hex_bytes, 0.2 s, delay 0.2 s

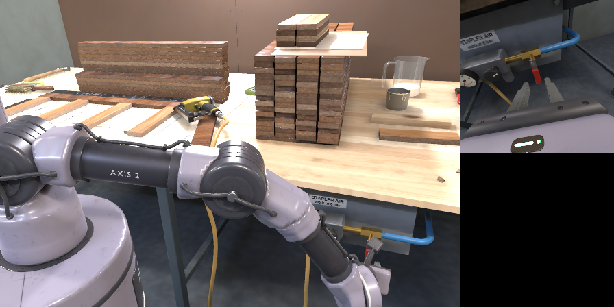R 295 658 695, 38 50 78, 90 0 -44, 39. Camera 1259, -3 43 90, 100 6 0

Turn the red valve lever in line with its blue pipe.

7FF7FE8B9800800800A5D
